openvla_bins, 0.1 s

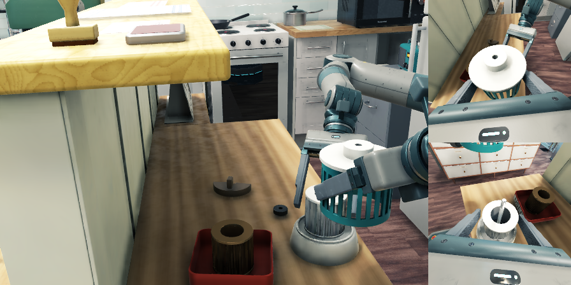R 231 131 899, -27 87 -42, -92 -10 39, 104. L 224 68 691, -21 28 94, 95 -16 26, 106. Camera 562, -5 -93 -36

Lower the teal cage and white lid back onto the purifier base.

132 116 134 128 128 128 206 128 128 128 128 128 128 201
